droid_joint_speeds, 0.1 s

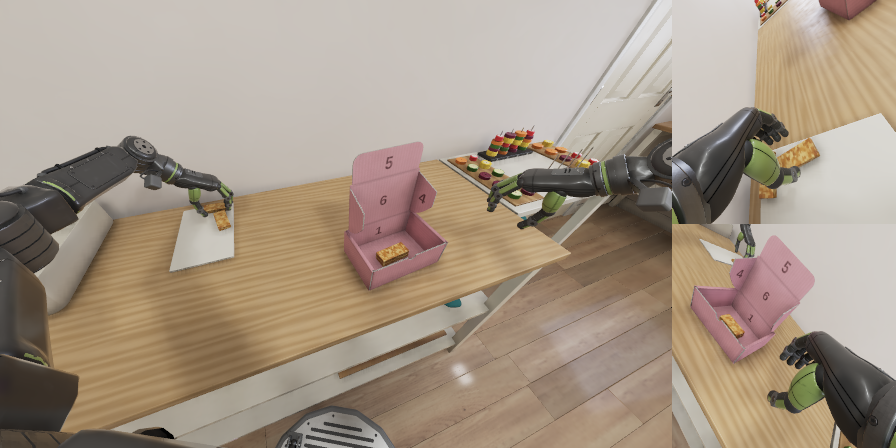R joints 80 66 -64 85 115 -68 -41, 528 -312 174, 11 17 -98, 55 81 21, 51, tips 15 14 124, 21 80 125, 4 80 125, -13 80 122, -28 83 109. L joints 92 57 -99 49 129 -67 -66, 575 443 66, 0 0 -100, -64 77 0, 50, tips 15 -14 125, 21 -79 126, 4 -79 125, -12 -80 122, -27 -82 109. Torso joints 382. Base. Head 8 43. Camera 105 12 496, 72 10 -68, 14 -99 0

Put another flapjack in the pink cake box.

[0.00, -0.01, 0.00, -0.01, 0.00, 0.00, 0.00, 0.46, 0.000, 0.000, 0.000, 0.000, 0.000, 0.000, 0.000, 0.000, 0.000, 0.000, 0.000, 0.000, 0.000, 0.000, 0.000, -0.23, -0.12, 0.08, -0.21, 0.07, 0.02, -0.23, 0.48, 0.000, 0.000, 0.000, 0.000, 0.000, 0.000, 0.000, 0.000, 0.000, 0.000, 0.000, 0.000, 0.000, 0.000, 0.000, 0.000, 0.000, 0.000, 0.00, 0.00, 0.00]
